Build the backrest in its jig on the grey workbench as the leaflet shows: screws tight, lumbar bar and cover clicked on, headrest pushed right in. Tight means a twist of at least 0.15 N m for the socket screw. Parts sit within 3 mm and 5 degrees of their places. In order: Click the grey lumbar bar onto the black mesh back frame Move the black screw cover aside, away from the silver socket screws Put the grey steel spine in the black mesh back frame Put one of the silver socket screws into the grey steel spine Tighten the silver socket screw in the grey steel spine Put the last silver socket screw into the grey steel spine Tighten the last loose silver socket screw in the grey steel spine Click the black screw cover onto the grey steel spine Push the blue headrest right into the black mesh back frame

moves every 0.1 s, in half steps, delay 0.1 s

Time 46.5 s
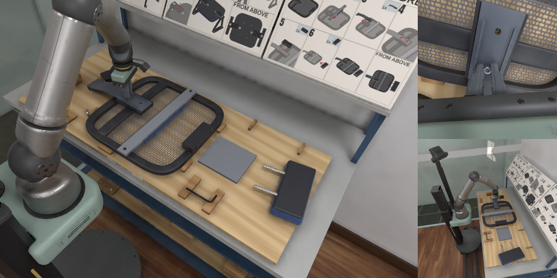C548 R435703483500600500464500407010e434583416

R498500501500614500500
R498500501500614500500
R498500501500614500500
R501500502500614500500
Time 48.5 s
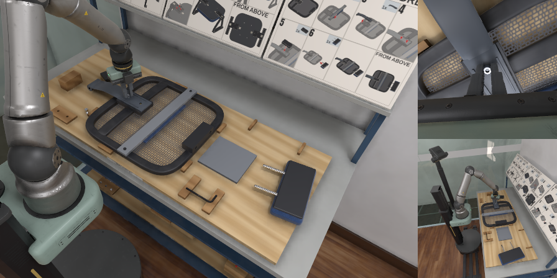C548 R435704483500600500585500553010e404582426

R502500499499594498500
R502500499500612500500
R501500497500606500500e475506509
R501500497499566498500
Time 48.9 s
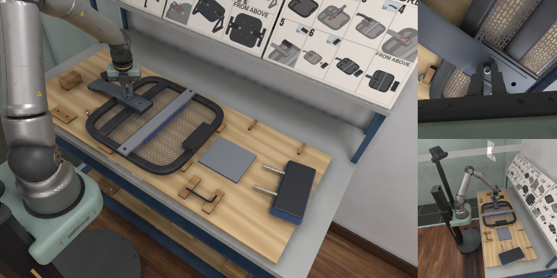C548 R435704483500600500600500499010e399583427

hold
R499500498498502501500
hold
hold
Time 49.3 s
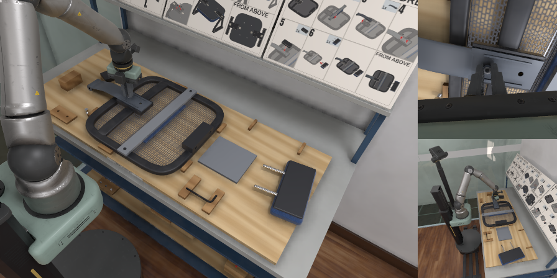C548 R435704483500600500595500470010e397584428

R499500498500450500515
R499500498500400500508
R502500499500384500500
R500500500500384500500
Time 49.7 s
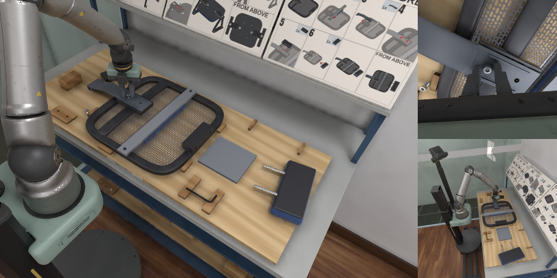C548 R435704483500600500598500517018e402582426

R500500500500384500500
R500500500500384500500
R500500500500384500500
R500500500500386500500
